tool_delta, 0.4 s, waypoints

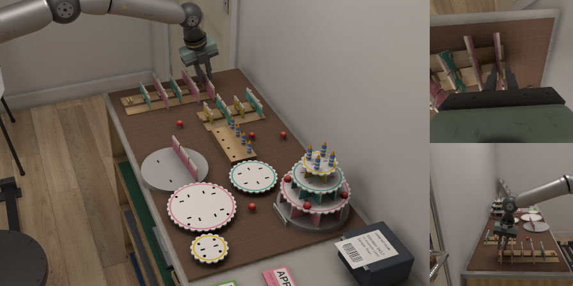R -22 939 1539, 20 98 8, 91 -22 35, 20. Base. Camera 1004, 1 62 79, 100 -1 0

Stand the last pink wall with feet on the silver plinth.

R500486499507500500500
